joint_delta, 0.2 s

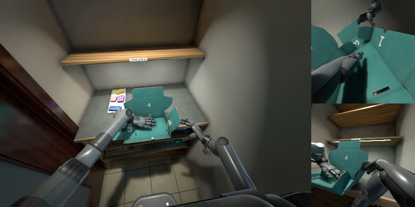R joints -24 20 6 112 99 -38 -45, 466 -235 918, 42 67 -61, 82 0 57, 96, tips 17 -13 122, 29 105 124, 6 107 125, -18 107 121. L joints 31 17 -32 70 69 -63 -59, 568 27 829, -2 -13 -99, -17 98 -12, 28, tips 58 -103 74, 33 -143 96, 6 -153 101, -22 -144 97. Torso joints 767. Base. Camera 127 -11 1525, 71 -9 -70, -13 -99 0

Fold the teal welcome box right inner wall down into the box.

R492500456545443541548500t500500500i500503499m500501500r500500500 L522489489450506485490485t499500500i500501501m499516515r500500500 T499 B500500500
